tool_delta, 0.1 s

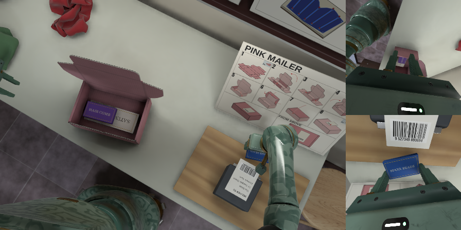R 275 1058 146, -1 100 0, -98 -1 22, 78. L -513 926 321, 32 94 -9, 27 0 96, 31. Base. Camera 1135, -1 97 24, 100 1 0

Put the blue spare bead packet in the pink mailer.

R490520473500500492490 L500500500 B500500500
